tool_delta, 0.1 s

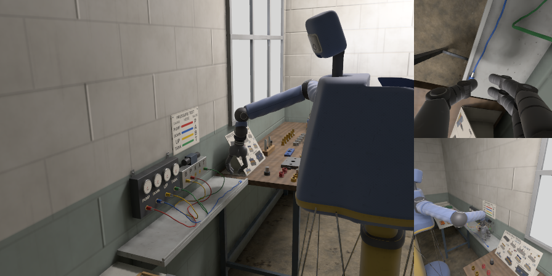R 147 742 2165, -13 97 18, -98 -15 14, 21, tips 0 -23 177, 15 21 178, -15 21 178. Base. Camera 841, -1 24 97, 100 4 0

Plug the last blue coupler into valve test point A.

R493482517511510519499t500500500i500500500m500500500 B500500500
